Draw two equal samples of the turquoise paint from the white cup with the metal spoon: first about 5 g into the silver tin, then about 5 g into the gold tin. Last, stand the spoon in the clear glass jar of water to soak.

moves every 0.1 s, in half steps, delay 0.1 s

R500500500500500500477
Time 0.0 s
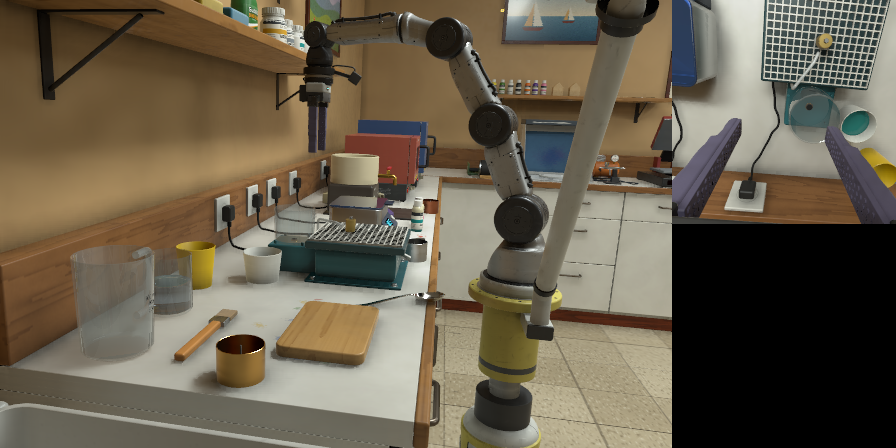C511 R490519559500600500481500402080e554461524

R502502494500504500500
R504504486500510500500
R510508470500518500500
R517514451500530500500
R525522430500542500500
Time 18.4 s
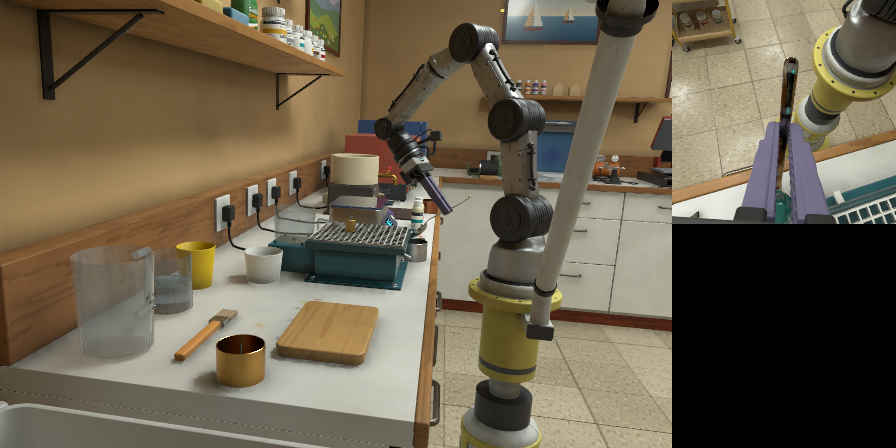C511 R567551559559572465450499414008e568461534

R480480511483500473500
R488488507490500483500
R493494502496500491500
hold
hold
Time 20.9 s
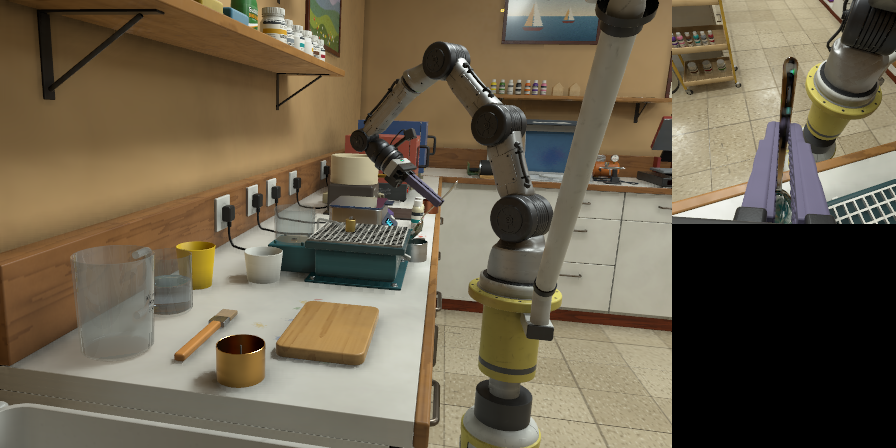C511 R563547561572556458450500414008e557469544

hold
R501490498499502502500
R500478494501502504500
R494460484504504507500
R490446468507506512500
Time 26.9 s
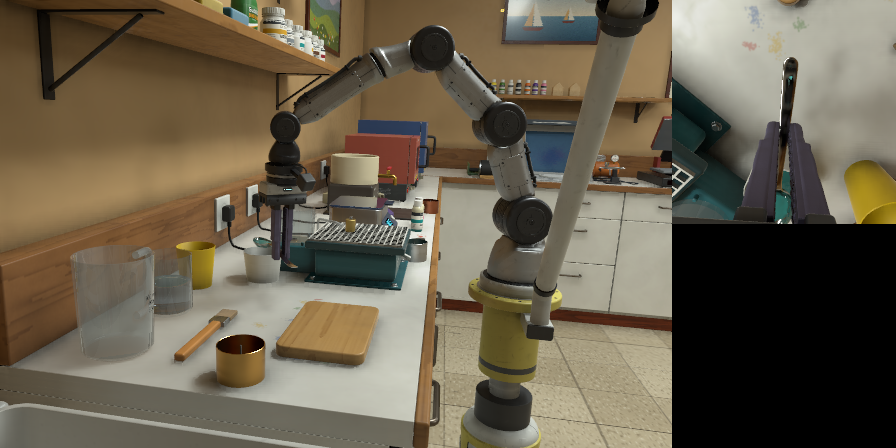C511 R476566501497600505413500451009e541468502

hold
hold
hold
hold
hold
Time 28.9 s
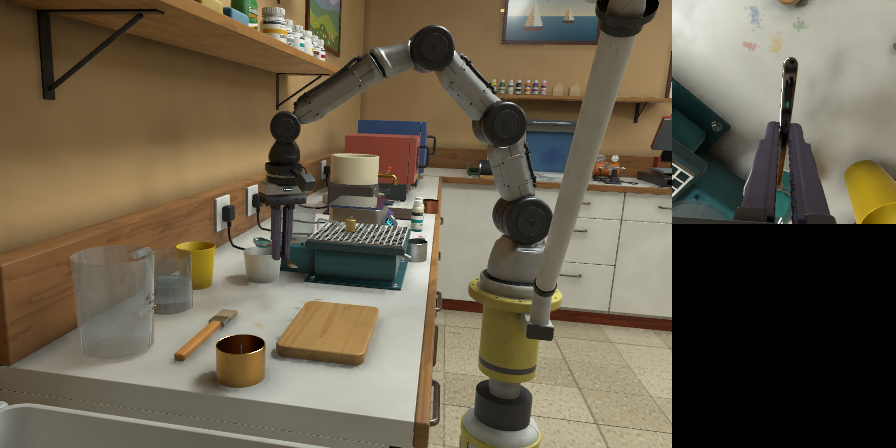C511 R476566501497600505413500451009e541468502

hold
hold
hold
hold
hold
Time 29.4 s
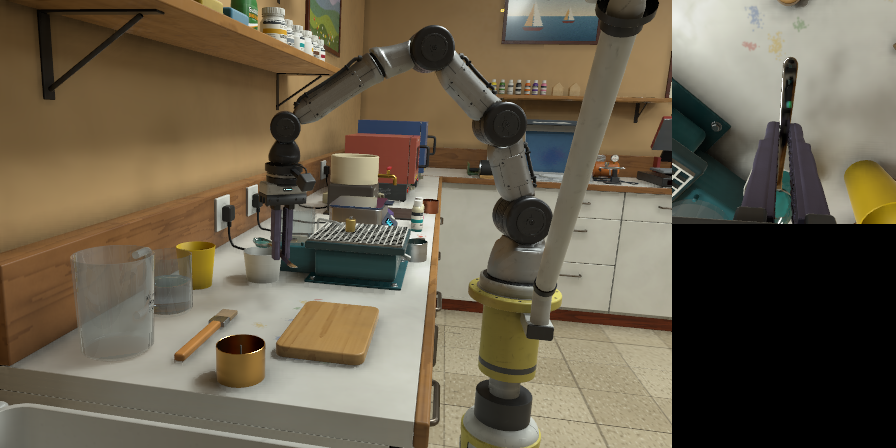C511 R476566501497600505413500451009e541468502

hold
hold
hold
hold
hold
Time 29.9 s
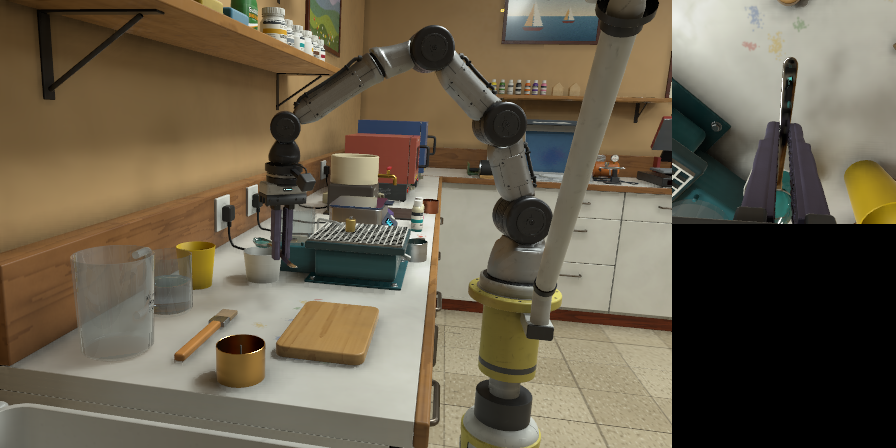C511 R476566501497600505413500451009e541468502

hold
hold
R500498492
R501496482
R503494466
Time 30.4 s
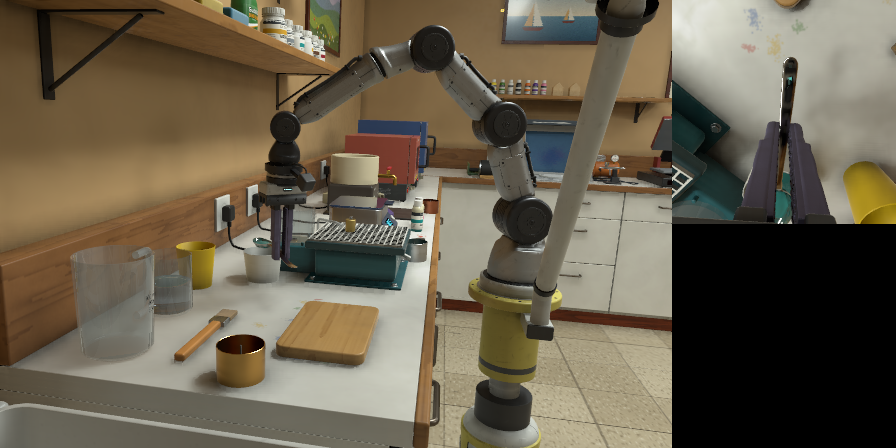C511 R476566499497600505413500451009e541468501

R503496449
R505498427
R506500408
R505500396
R507498388498500499500
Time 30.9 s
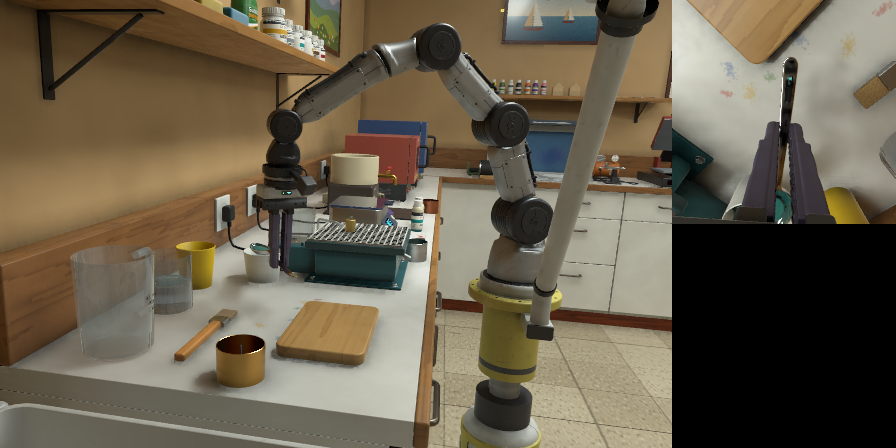C511 R477566481497600505413500451009e542468494

R508500384
R508500384
R508502384
R508500384
R508502386
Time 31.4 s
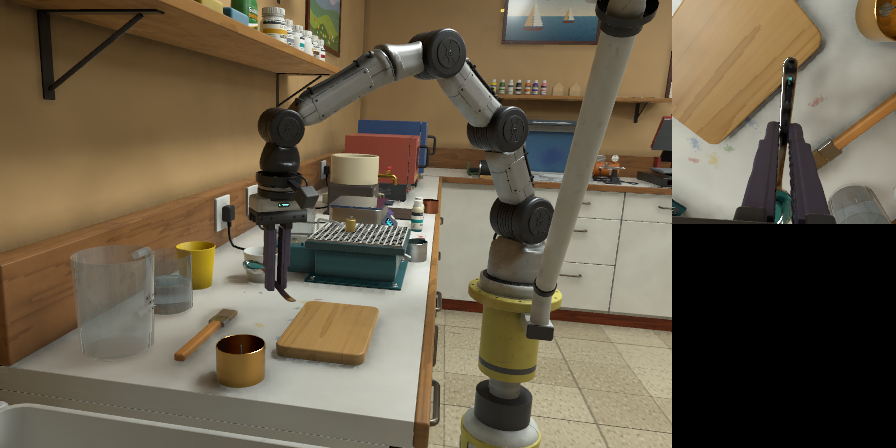C511 R480566449498600505413500451009e540473479

R508500386
R508502384
R508502384
R508502386
R507502388
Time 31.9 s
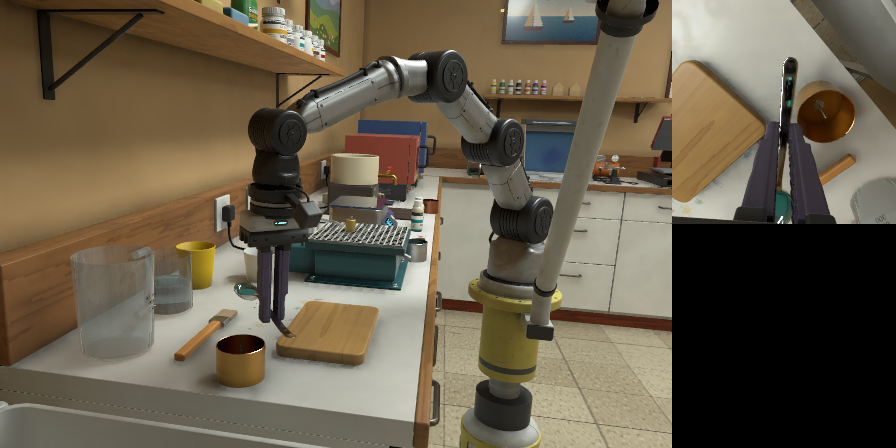C511 R482566418498600505413500451009e538483462

R507506396
R506508408
R505508427
R504508445
R502510463
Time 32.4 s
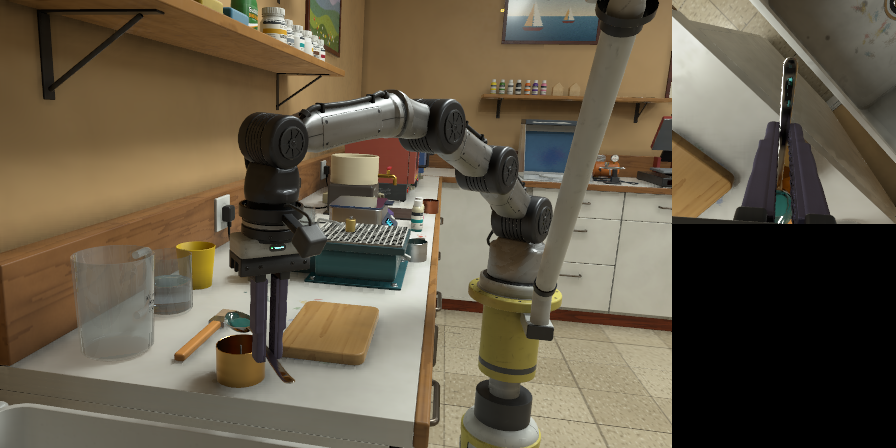C511 R484568393497600505413500451009e535501445

R499510479
R501506490
hold
hold
hold
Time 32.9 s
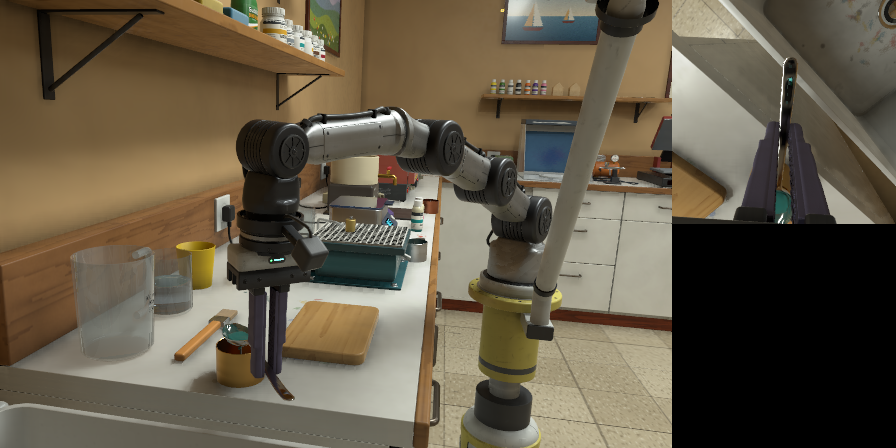C511 R484569389497600504413500451009e534508441

hold
hold
hold
hold
hold
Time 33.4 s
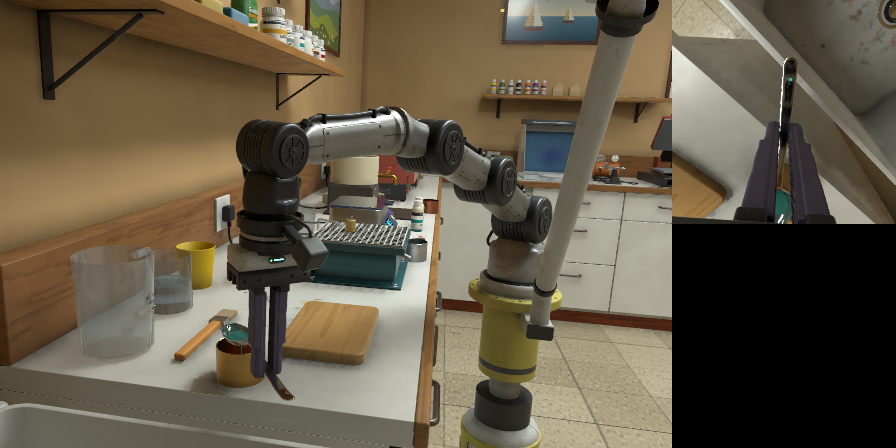C511 R484569389497600504413500451009e534508441

hold
R500494500495500497500
R501486498486500492500
R500476500473500484500
R499466502462500479500
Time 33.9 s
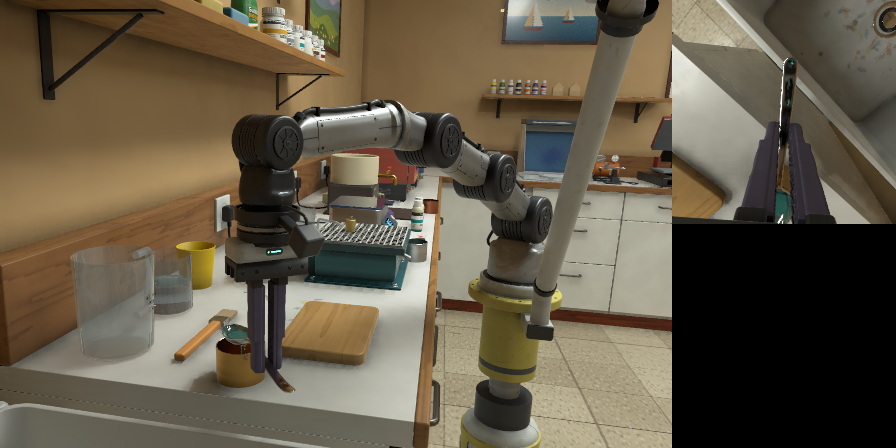C511 R484567389502600497413500451009e534505443

R497462505459500476500
R494462509459500476500
R492464512459500476500
R491460516457500476500
R488460522457500474500
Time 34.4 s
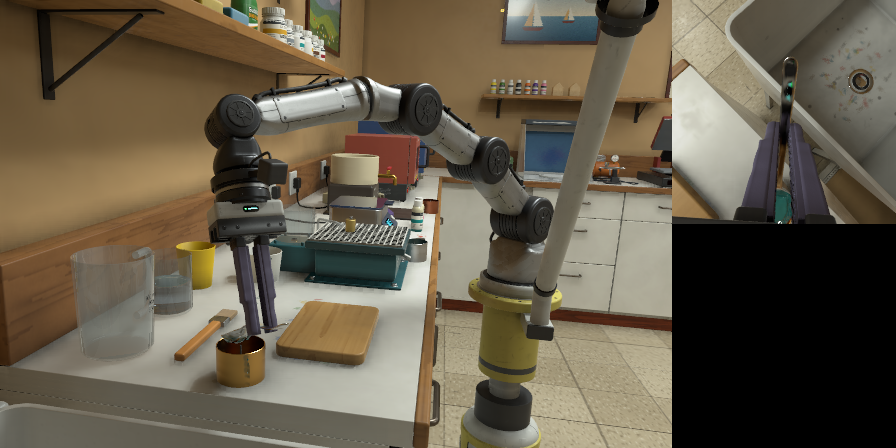C511 R483557391523589460413500451009e528495457

R487464524459500476500
R487468524460500479500
R485470525462500479500
R488480522471500484500
R492488514482500489500
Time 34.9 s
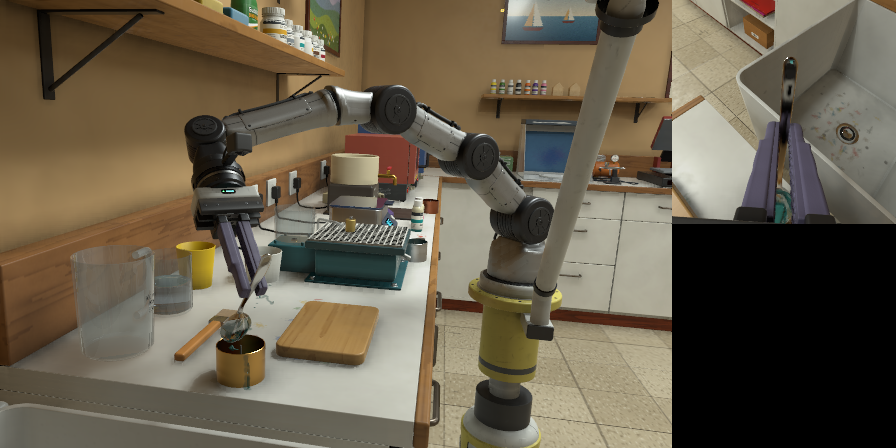C511 R479548398538561431413499451008e521495470

hold
hold
R501500498500500500500
hold
R500500500
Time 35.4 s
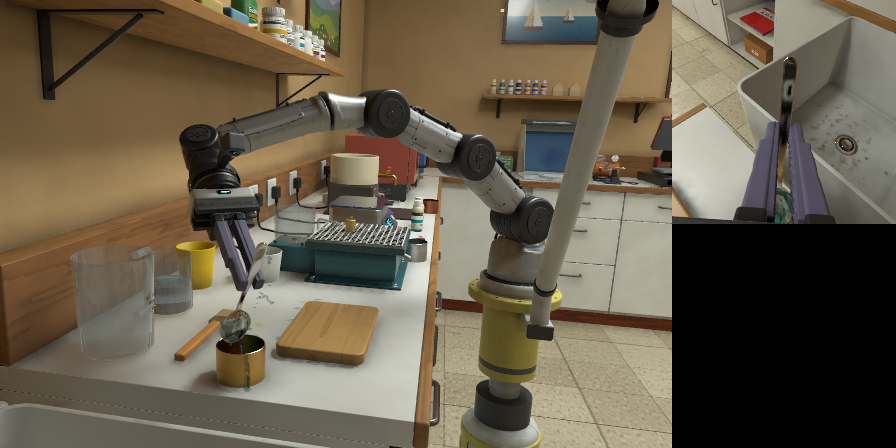C511 R478547399540556428413500451008e519497473

hold
hold
hold
hold
hold
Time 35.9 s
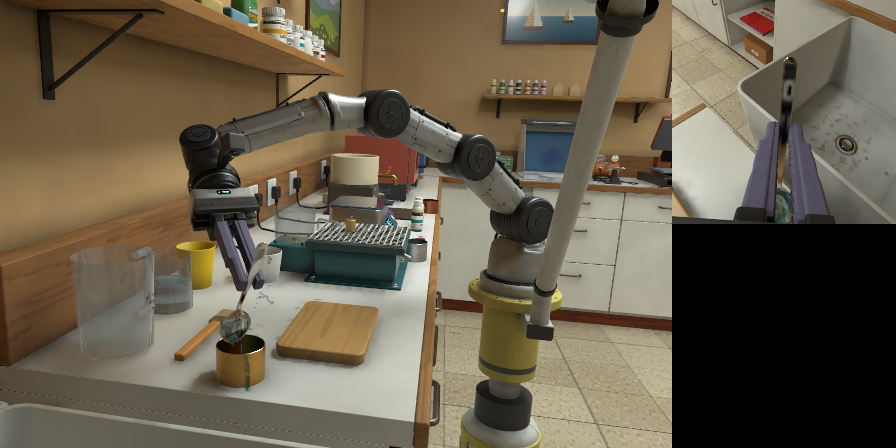C511 R478547399540556428413500451008e519497473

hold
hold
hold
hold
hold
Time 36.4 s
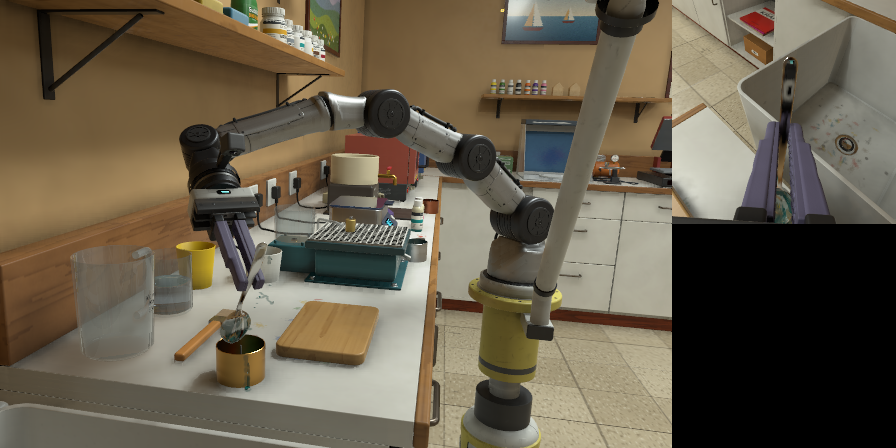C511 R478547399540556428413500451008e519497473

hold
hold
hold
hold
hold
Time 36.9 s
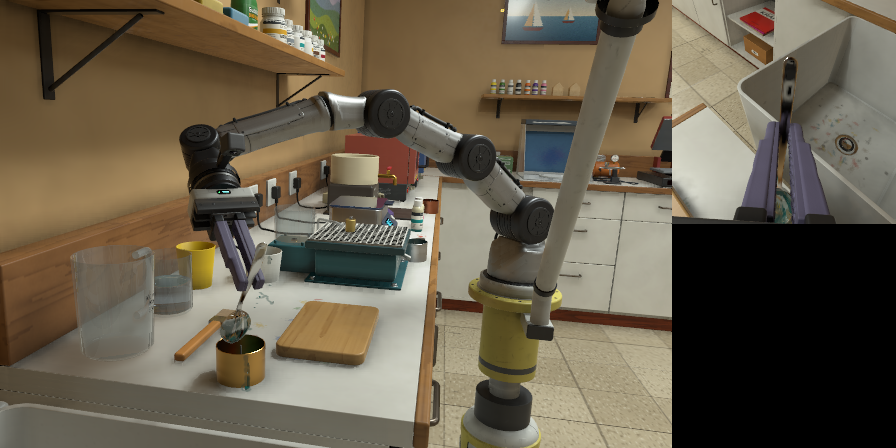C511 R478547399540556428413500451008e519497473

hold
hold
hold
R497490505498502499500
R492480514496506499500
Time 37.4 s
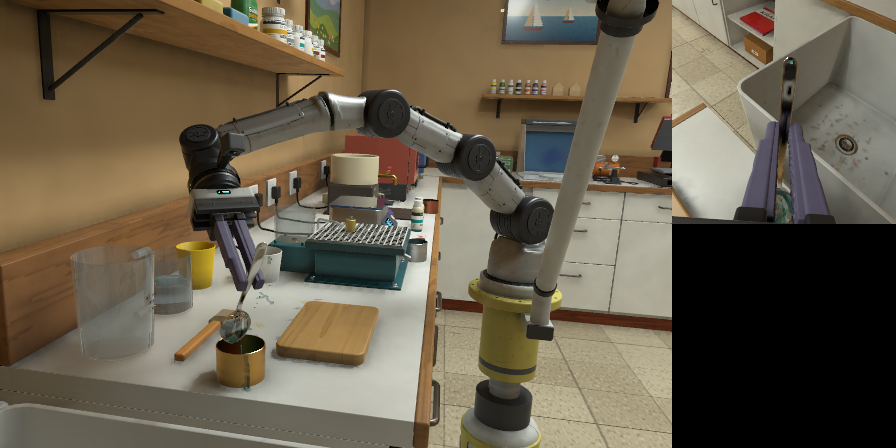C511 R478547399540556428413500451008e519497473

R484472535494512500500
R475466555492518500500
R460462578488524499500
R454464593487526501500
R446468599487526501500
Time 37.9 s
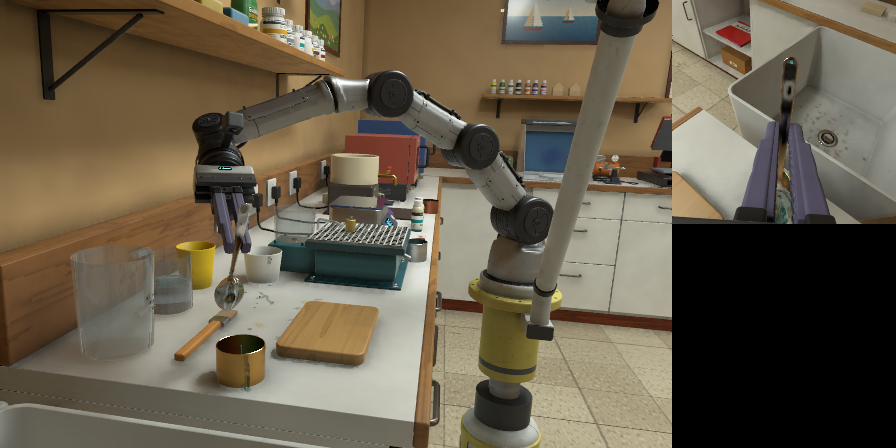C511 R471538413528549418406496466008e521489483

R440468598487526501500
R437470597487528501500
R431470595487528501500
R424472591487528501500
R420472590485528500500
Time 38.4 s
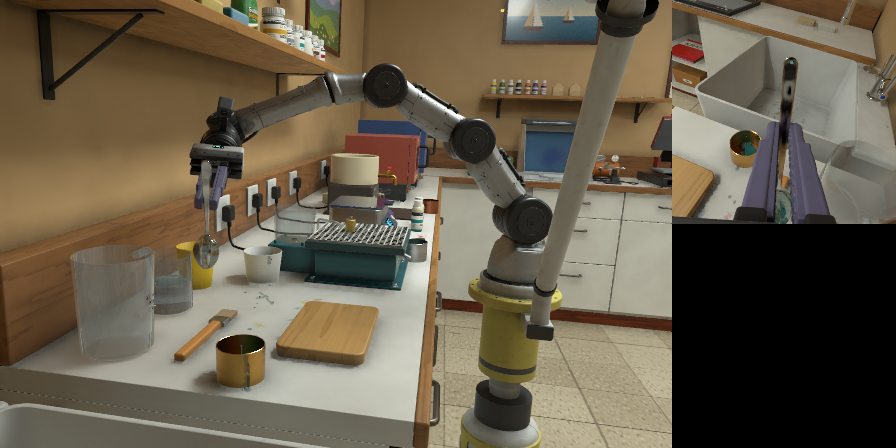C511 R454530440505539408401493492008e521485500

R420472582487528501500
R422476574487526501500
R434484561489524503500
R446494546491520502500
R463500529494516500500
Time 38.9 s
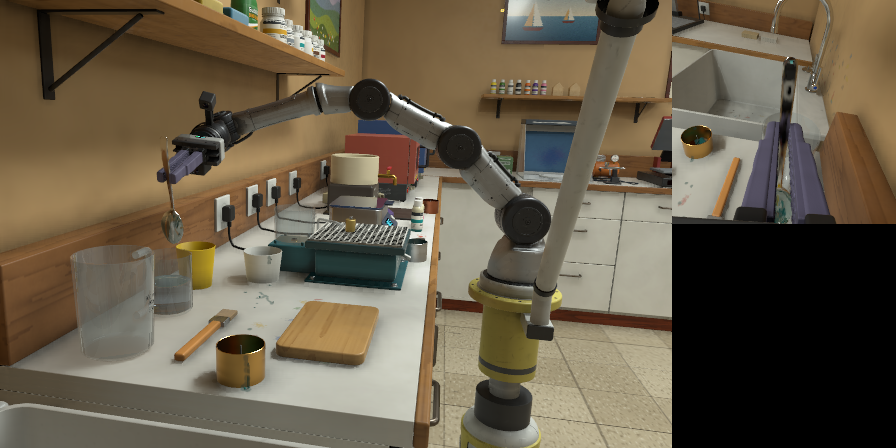C511 R434524460482528406402492516008e516490511

R479504517496510501500
R492504508498506501500
hold
hold
R502510501
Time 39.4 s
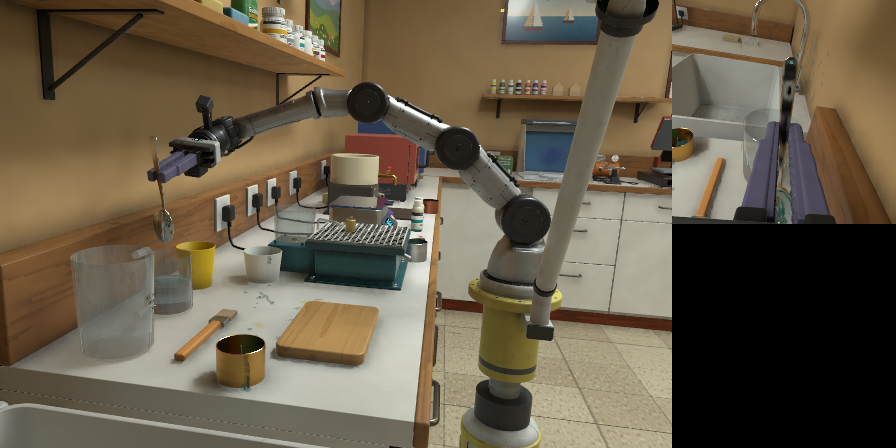C511 R430525463476525406403493523008e516492514

R501522502
R501542504502500501500
R500560508
R498570508504500499500
R498570508506500500500
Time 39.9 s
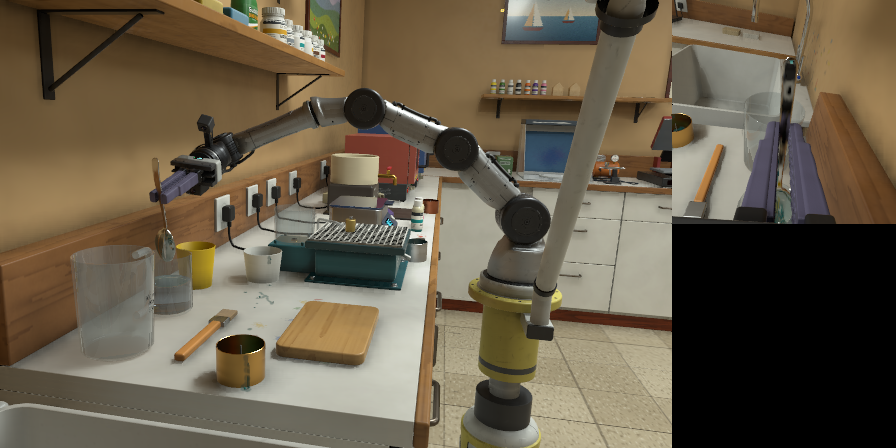C511 R430535465476526407403492523008e514495514

R499566510
R501560511504500501500
R502550509504500501500
R499540504504500499500
R499526502
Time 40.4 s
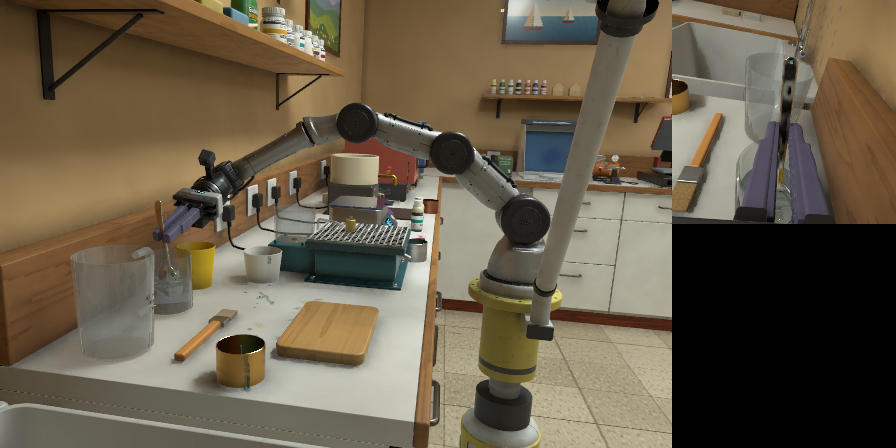C511 R430551467476530408403491523008e511501516

R500514500502500501500
hold
R500502500
hold
hold
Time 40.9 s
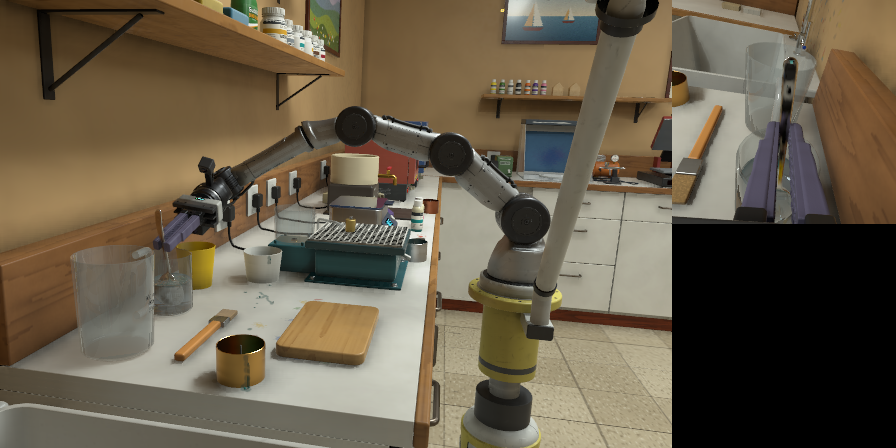C511 R430554467476531408403491523008e511503516

R500502500500500500518
hold
hold
hold
R501498504
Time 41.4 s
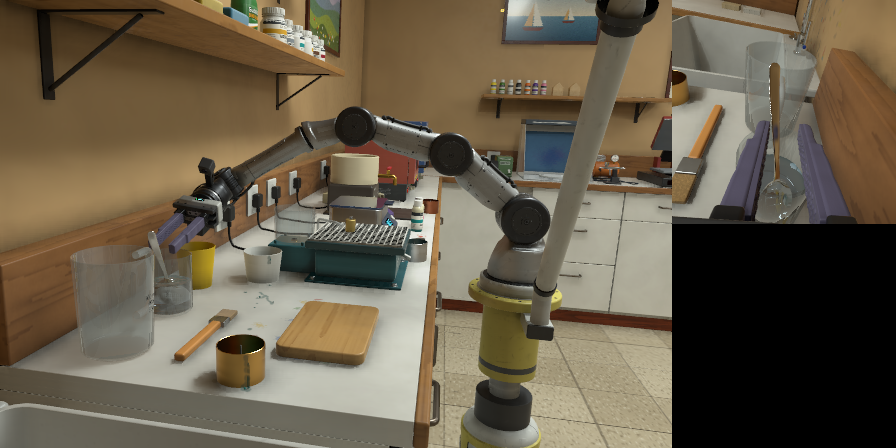C511 R430554467476531408403491523026e510503516

R503494513
R507484529
R511472544
R513460551
R514454549
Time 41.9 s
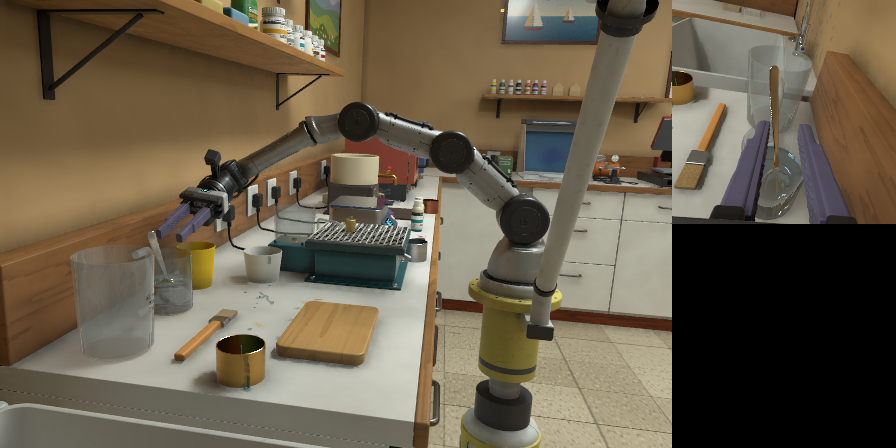C511 R432550474475531408403491523026e512501519

R510458538
R508470525
R505484514
hold
hold
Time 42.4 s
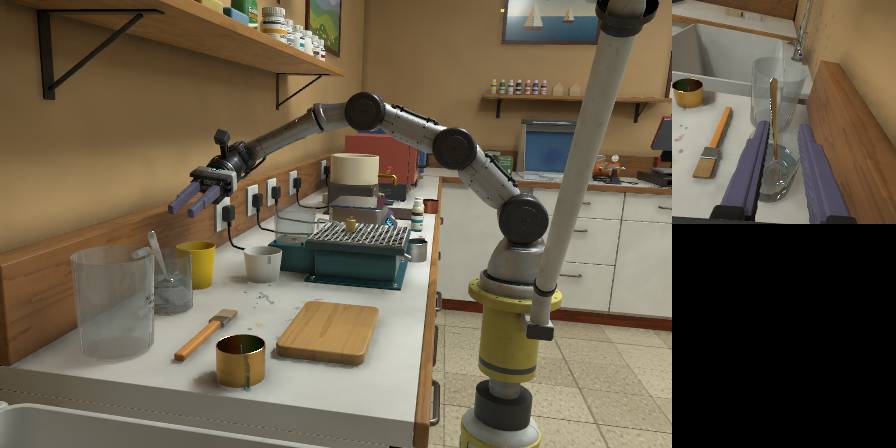C511 R434542482476531408403491523026e515496523

hold
hold
hold
hold
hold
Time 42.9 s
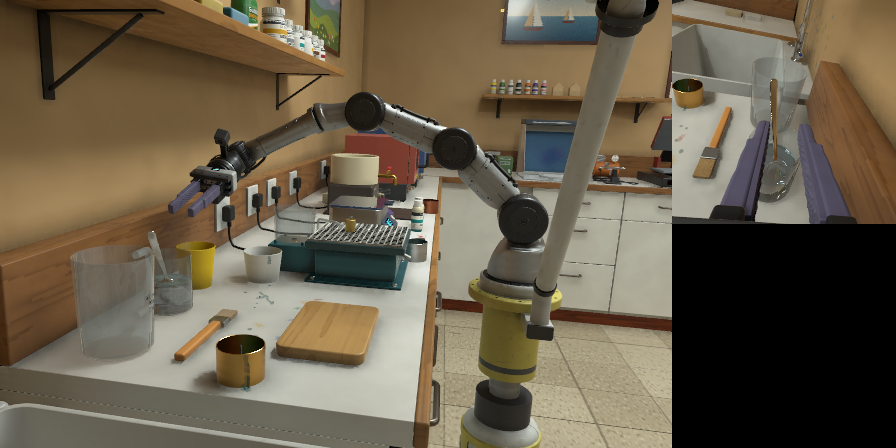C511 R434542482476531408403491523026e515496523

hold
hold
hold
hold
hold
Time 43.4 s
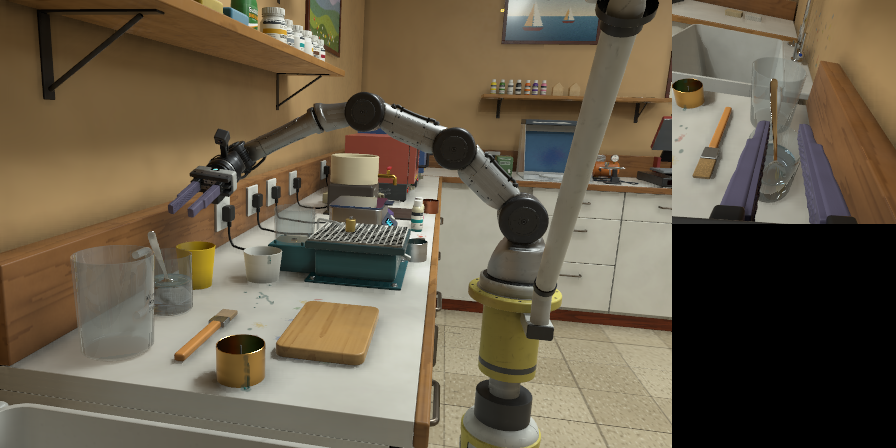C511 R434542482476531408403491523026e515496523

hold
hold
hold
hold
hold
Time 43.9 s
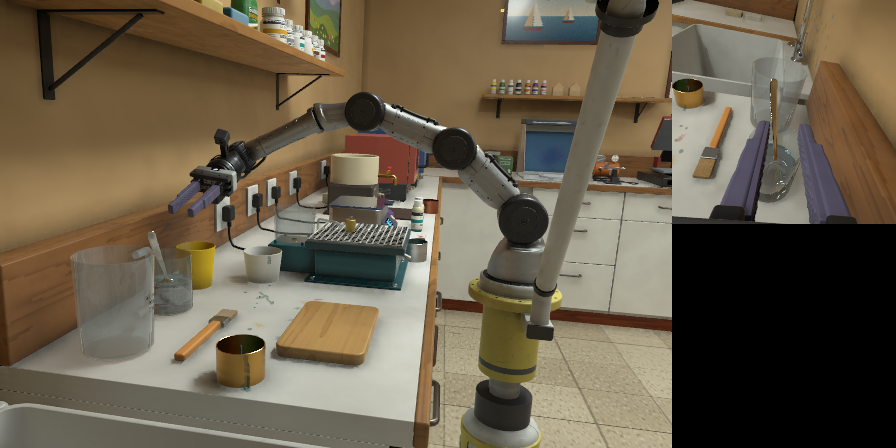C511 R434542482476531408403491523026e515496523

done
